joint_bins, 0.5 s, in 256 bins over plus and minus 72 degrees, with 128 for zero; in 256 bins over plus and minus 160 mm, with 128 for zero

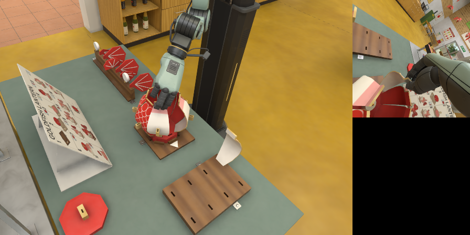R joints -41 2 115 -13 -76 -13, 498 298 1001, 27 -21 -94, 69 72 4, 0, tips 19 47 149, 31 66 150, 8 67 150, -13 51 68. Torso joints 787. Base. Camera 850 794 1584, -44 -52 -73, -80 60 6

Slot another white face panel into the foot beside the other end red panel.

127 123 132 125 132 135 0 128 128 128 128 128 128 128 128 128 128 128 128 128 128 128 128
